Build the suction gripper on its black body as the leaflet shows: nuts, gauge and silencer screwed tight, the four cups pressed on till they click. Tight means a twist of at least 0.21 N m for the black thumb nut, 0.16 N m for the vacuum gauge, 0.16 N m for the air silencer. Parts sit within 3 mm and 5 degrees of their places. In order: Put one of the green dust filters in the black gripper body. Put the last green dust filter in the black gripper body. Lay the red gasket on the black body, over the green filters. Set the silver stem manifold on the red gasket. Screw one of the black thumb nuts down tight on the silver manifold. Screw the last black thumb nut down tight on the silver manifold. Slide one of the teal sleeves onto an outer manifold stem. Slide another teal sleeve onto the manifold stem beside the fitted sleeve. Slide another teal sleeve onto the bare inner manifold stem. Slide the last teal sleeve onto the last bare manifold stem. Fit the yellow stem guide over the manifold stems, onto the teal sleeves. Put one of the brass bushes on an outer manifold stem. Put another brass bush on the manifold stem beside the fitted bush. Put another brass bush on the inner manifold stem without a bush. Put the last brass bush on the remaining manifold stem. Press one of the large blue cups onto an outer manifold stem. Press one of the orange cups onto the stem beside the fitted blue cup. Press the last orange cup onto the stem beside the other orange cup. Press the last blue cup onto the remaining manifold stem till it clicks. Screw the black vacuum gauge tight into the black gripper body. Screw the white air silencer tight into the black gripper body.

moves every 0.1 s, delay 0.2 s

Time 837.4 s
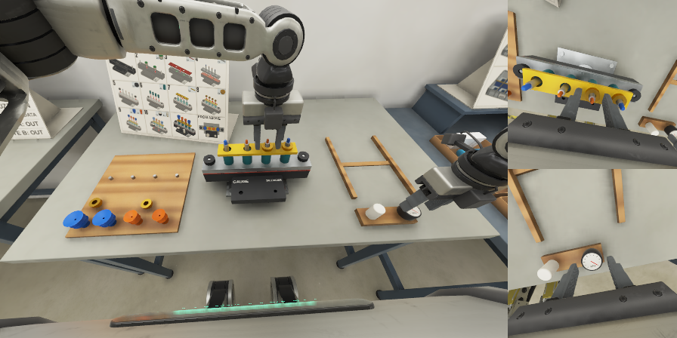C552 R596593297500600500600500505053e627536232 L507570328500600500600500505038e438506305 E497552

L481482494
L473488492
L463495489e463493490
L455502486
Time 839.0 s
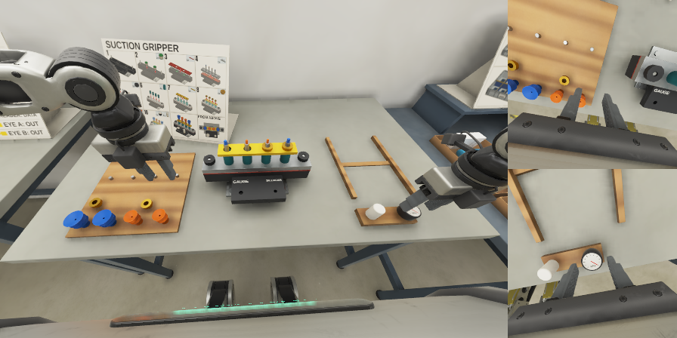C552 R596593297499600500600500505053e627536232 L440582308500600500600500505038e378517269 E497552

L476524493
L485520495
L493516498
L498512500
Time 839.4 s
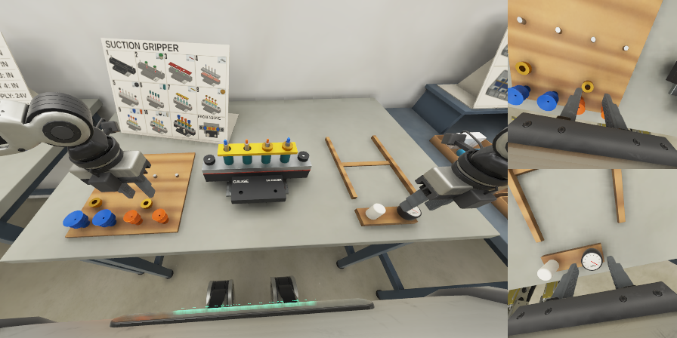C552 R596593297500600500600500505053e628536232 L428593304500600500600500505038e373522259 E497552

hold
L500502500
hold
hold
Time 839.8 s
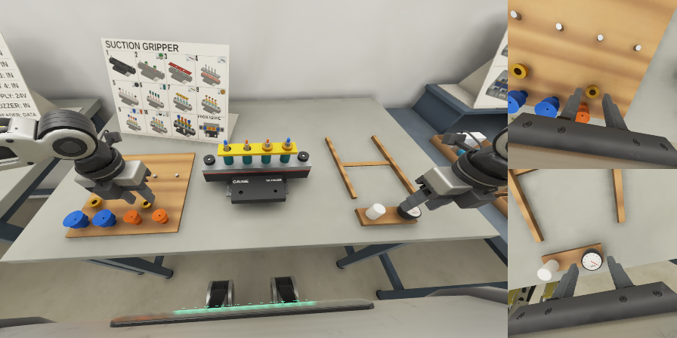C552 R596593297500600500600500505053e627536232 L427598304500600500600500505038e373523259 E497552

hold
L500506499
L501511499
L501512500
L500509500
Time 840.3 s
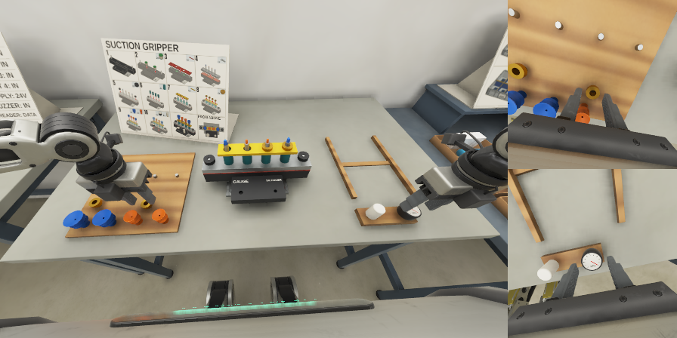C552 R596593297500600500600500505053e627536232 L427599303500600500600500505038e373523259 E497552

L500505500
hold
L500500500
L500500500500501500480
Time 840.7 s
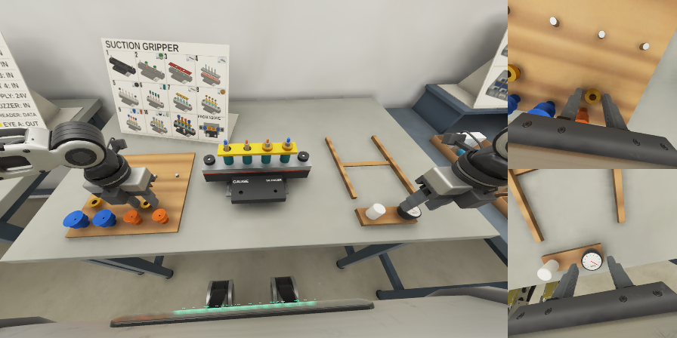C552 R596593297500600500600500505053e627536232 L427603303500600500600500505038e373525260 E497552

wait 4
L500500500500500500490
hold
hold
L500491500
L501481501
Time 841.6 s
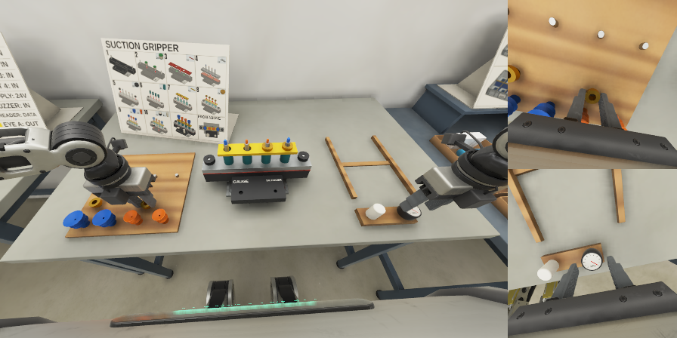C552 R596593297500600500600500505053e627536232 L427603303500600500600500505026e373525260 E497552

L507473503
L515470505e506486512
L526467509
L534465512
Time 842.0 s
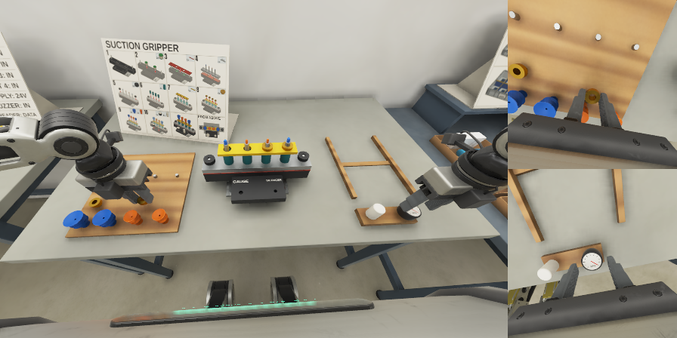C552 R596593297500600500600500505053e628536232 L429594304500600501600500505026e374521262 E497552

L539467513
L541468514
L542470515e531479534
L543472515e533478531
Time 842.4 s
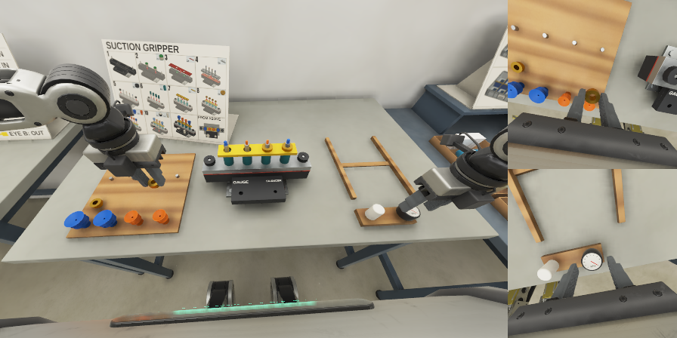C552 R596594297500600500600500505053e627536232 L444580309500600500600500505026e383514276 E497552

L544474515e535481529
L545475516e538485528
L545477517e540486525
L546479516e542487522
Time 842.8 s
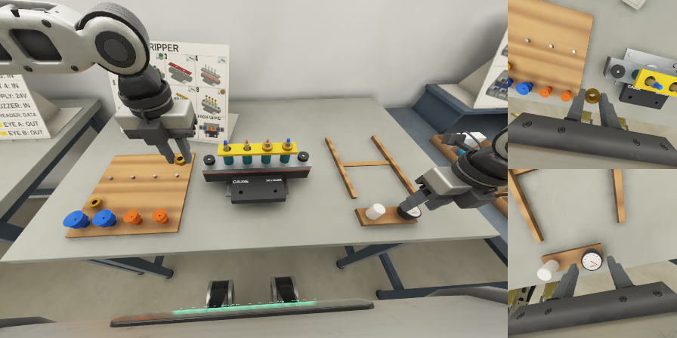C552 R596593297500600500600500505053e627536232 L463567316499600500600501505026e399505289 E497552

L546482516e542489519
L544486515e542491516
L537492513
L528499510
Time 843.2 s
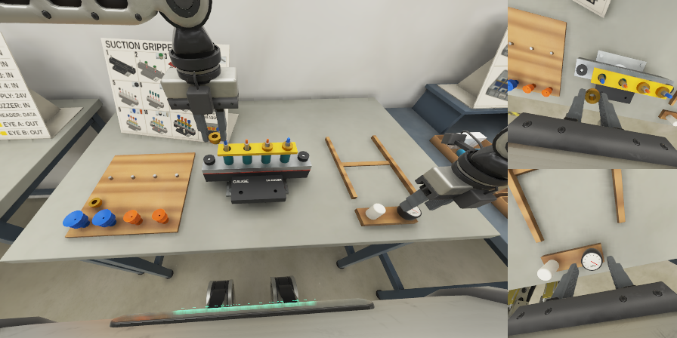C552 R596593297500600500600500505053e627536232 L482559323499600500600501505026e418500298 E497552

L518507507
L510511504
L504512502
L501511501
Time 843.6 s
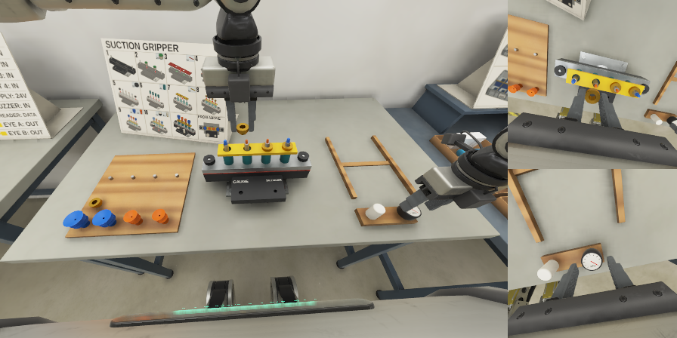C552 R596593297500600500600500505053e627536232 L493559327500600500600500505026e426501301 E497552

L500507500
hold
hold
hold
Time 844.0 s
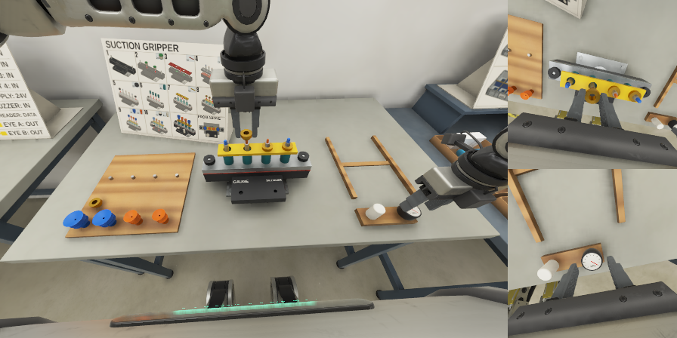C552 R596593297500600500600500505053e627536232 L494563327500600500600500505026e427503302 E497552

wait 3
L500501499
L500502499
hold
L500501500
L500505500
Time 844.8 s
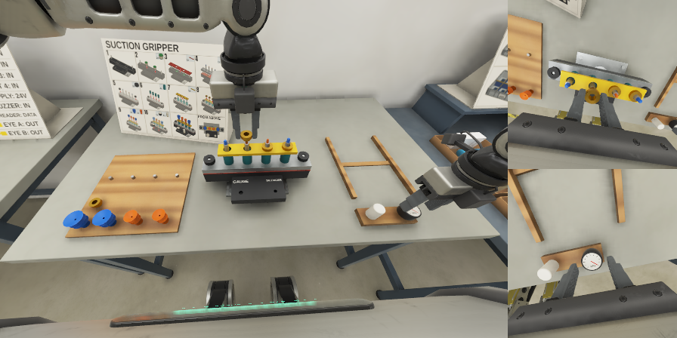C552 R596593297500600500600500505053e627536232 L494564327500600500600500505026e427503302 E497552

L500509500
L500510500
L500509500
L500506500
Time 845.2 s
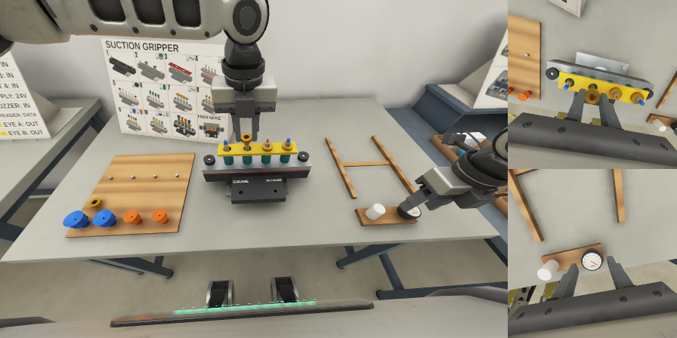C552 R596593297500600500600500505053e627536232 L494567327500600500600500505026e427504303 E497552

hold
hold
hold
L500502500
L501503500
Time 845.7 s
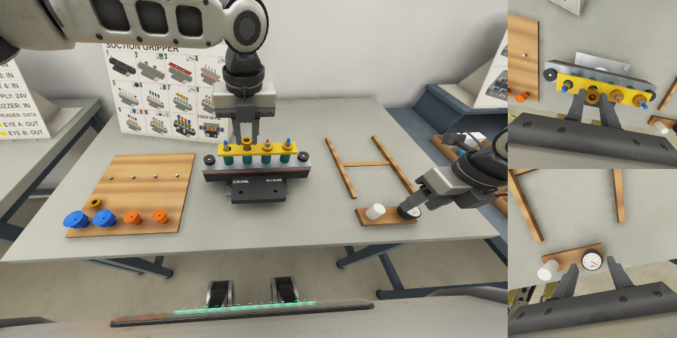C552 R596593297500600500600500505053e627536232 L494568327500600500600500505026e427505303 E497552

L501503500
hold
L500504500
L500508500
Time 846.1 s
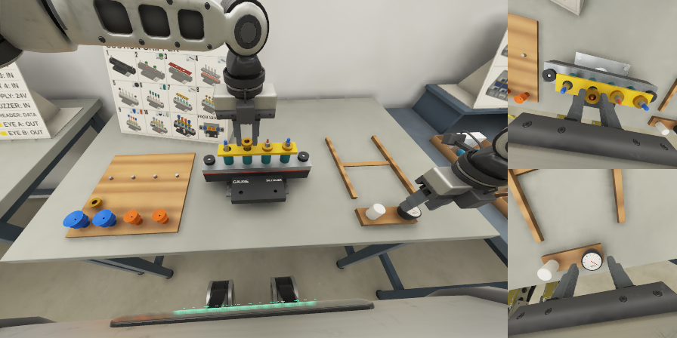C552 R596593297500600500600500505053e628536232 L494569327500600500600500505026e427506303 E497552

L500510500
L500508500
L501506499
hold
